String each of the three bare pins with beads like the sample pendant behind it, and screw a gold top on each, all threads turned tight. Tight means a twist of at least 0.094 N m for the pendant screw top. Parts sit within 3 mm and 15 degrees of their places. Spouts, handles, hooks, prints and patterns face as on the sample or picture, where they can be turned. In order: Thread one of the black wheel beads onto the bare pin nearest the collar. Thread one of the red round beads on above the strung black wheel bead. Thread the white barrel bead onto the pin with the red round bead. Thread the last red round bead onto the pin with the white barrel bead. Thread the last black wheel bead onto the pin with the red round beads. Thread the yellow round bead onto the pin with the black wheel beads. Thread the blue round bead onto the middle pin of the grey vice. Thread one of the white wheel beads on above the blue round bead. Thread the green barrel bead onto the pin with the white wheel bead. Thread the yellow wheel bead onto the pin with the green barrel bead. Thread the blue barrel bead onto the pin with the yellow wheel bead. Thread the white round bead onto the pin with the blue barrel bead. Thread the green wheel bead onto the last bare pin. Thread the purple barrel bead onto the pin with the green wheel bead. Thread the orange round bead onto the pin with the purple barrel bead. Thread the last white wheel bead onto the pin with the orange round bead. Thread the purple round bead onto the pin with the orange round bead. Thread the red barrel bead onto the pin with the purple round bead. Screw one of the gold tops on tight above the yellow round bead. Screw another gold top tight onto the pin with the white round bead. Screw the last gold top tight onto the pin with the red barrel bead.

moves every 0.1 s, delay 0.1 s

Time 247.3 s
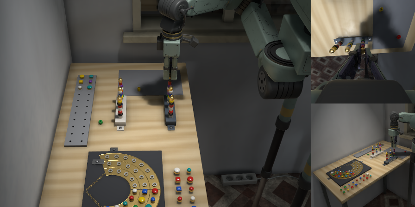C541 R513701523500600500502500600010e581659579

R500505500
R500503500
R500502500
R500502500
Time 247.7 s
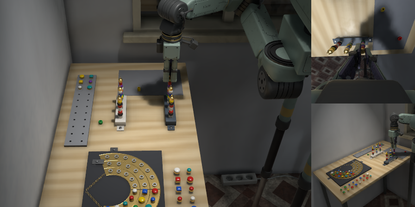C541 R513703523501600501501499600011e581660579

R499502500499502501500
R499501500499516501500e506491498
R499501500500533501500
R499501500500547501500
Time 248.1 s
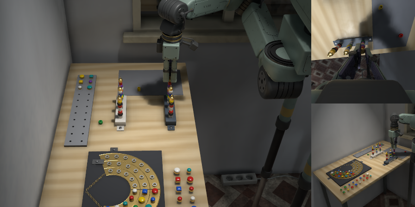C541 R513703523500600500515500599010e582659579

R499501500500554500500
R499501500500556500500e505486495
R499500500500557500500e503493498
R499500500500558500500e501499500
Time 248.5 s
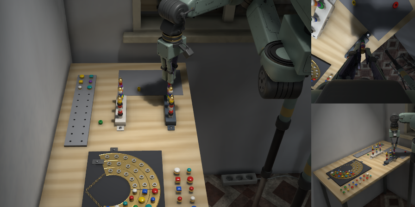C541 R514703523500600500578500562010e586651576

R499500500500557500500e500501501
R499500500500558500500e501498499
R499500500500558500500e499501500
R499500500500558500500e500500500
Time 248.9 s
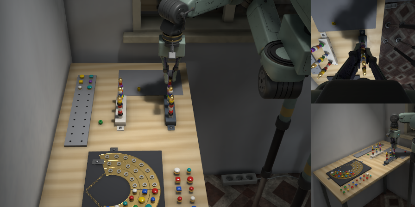C541 R514703523500600500599500487010e586650576

R499499500500557500500e499500500
R499499500500557500500e499500500
R499499500500558500500e500498499
R499499500501558500500e499500500
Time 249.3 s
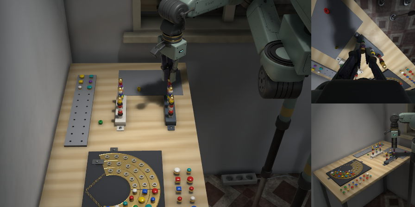C541 R513703523500600499559499419010e586651576

R499499500501557500500e499499499
R499499500500558500500e499500500
R499498500500556500500e500499500
R499498500500557500500e500497499
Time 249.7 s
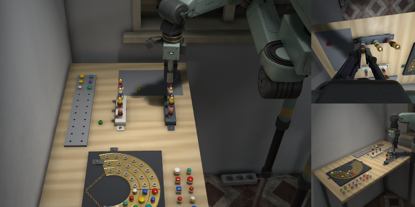C541 R513703523500600500482500402010e586651576

R499498500500556500500e499501500
R499498500500557500500e500499500
R499498500500557500500e500499500
R499498500500557500500e499500500
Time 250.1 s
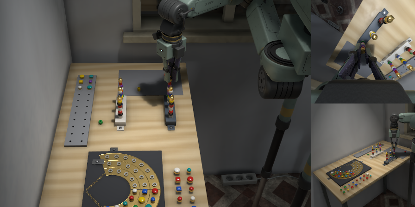C541 R513703523500600500417500444010e585651576

R499497500500557500500e500498499
R499497500500557500500e501496498
R499497500500556500500e502493497
R499497500500545500500e501494498
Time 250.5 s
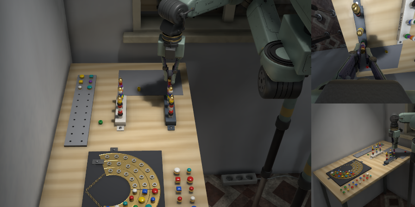C541 R513703523500600500402500522010e586650576

R499497500500533500500e498502501
R499497500500518500500
R499497500500507500500e498504501
hold
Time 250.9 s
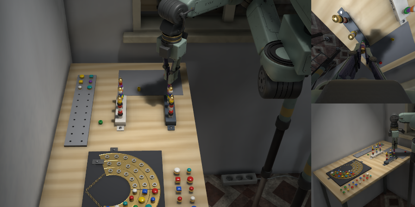C541 R513703523500600500419500558010e586650576

hold
R499497499500498500511
R499497499500494500500
R499497500500480501500
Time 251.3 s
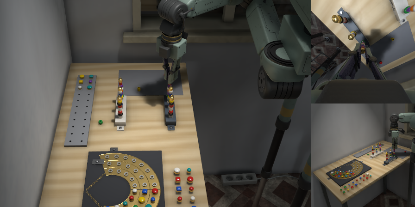C541 R513703523500600500418500557013e585651576

R500500500500464500500
R501501500500453500500
R501500500500445500500e493518505
R500500500500443500500e495511503
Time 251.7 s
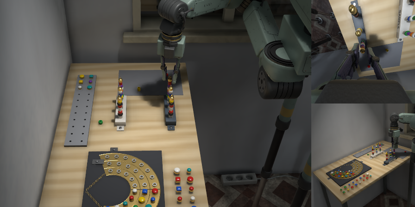C541 R513703523500600500400500508022e583656578

R500500499500443500500e497504501
R500501499500443500500e498504501
R500501500500443500500e501499500
R500500500500441500500e501499500
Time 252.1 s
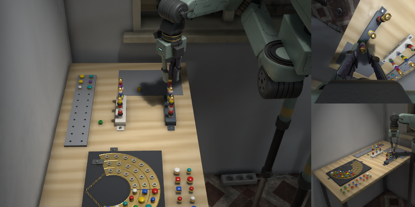C541 R513703523500600500426500432022e582660579

R501500500500443500500e502498500
R501500500500443500500e499503501
R500500500500441500500e500501501
R500500500500441501500e502499500
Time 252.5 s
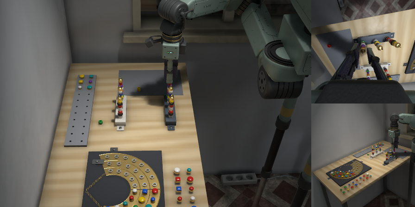C541 R513703523500600500499500400022e582659579

R500501500500443501500e501501500
R500500500500442500500e502498500
R500500500500441500500e498503500
R500500501500443500500e500500500
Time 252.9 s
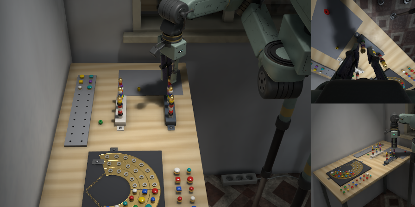C541 R513703523500600500572500431022e582660579

R500501501500441500500e500502501
R500501501500443500500e501498500
R500501500500442500500e501497499
R500500500500442500500e500500500
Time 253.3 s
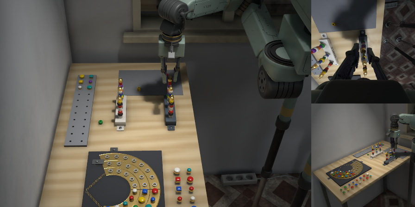C541 R513703523500600499600500506022e582660579

R500500500500442500500e500502501
R500500500500442501500e499504501
R500500500500443501500e501498499
R500500500500442500500e500500500
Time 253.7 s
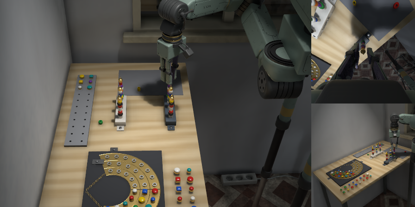C541 R513703523500600500563501578022e582660579

R500500500500442500500e500497499
R499501500500442500500
R500501500500445500500e492517503
R499501500500454500500
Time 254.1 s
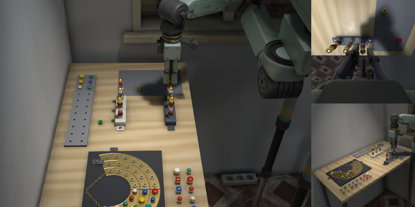C541 R513704523500600500486500599022e581661579

R500500500500467500478
R500500500500482500500
R500500500500498500500
R500500500501519500500
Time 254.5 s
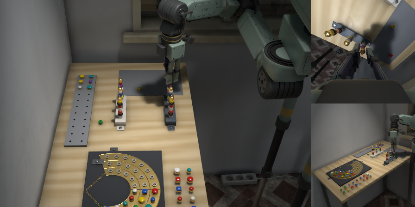C541 R513704523500600499448501586014e579667580

R500500500501536500500
R500500500500548500500e511476496
R500500500500555500500
R500500500500557500500
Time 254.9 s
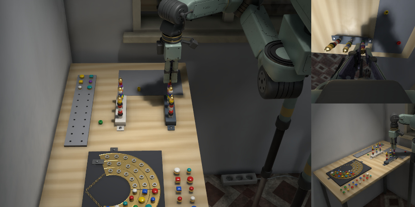C541 R513704523500600500499500600011e581662579

R500500500500557500500
R500500500500558500500e508481494
R500499500500558500500e505488496
R500499499500557500500e501497499
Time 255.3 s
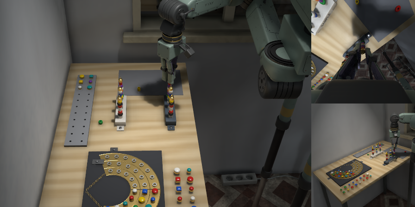C541 R513704523500600500572500570011e585652577

R499499499500558500500e500499500
R499499499500557500500e499500500
R499499499500559500500e499502501
R499499500500558500500e501499500
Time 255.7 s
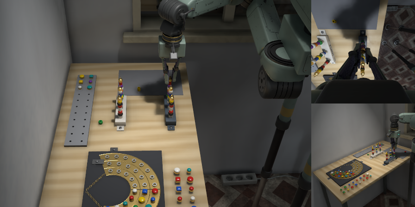C541 R514704523501600500600499495011e586651576

R499499500500558501500e500501500
R499499500500559501500e501500500
R499499500500559500500e499500500
R499499500500558500500e499500500
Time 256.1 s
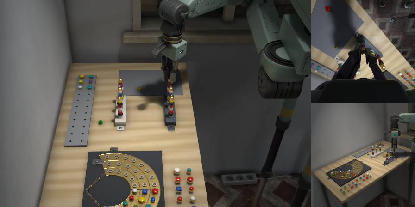C541 R514704523500600500564500423011e586651577

R499499500500559500500e500498499
R499499500500557500500e499501500
R499499500500558500500e500499499
R499499500500558500500e499501500
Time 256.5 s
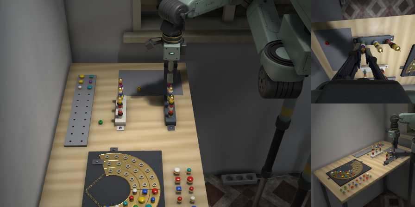C541 R513704523500600499487499401011e586651576

R499499501501558500500e499500500
R499499501501558500500e500497499
R499499501500557500500e499501500
R499499501500557500500e500499500
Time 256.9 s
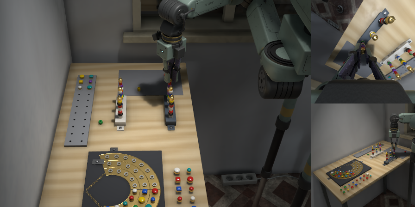C541 R513704523500600500418500442011e586650576

R499499501500558500500e500499500
R499499501500558500500e502495498
R500499501500557500500e501497498
R500499500500547500500
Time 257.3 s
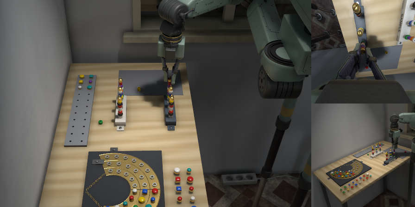C541 R513704523500600499402500520011e586650576

R500499500500534500500e500498499
R500499500500519500500
hold
hold
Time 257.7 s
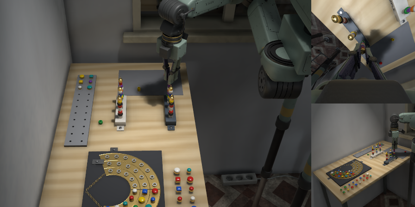C541 R513704523500600500419500558011e586649576

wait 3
R500498500
hold
hold
R500498500500498500511
R500498500500494500500
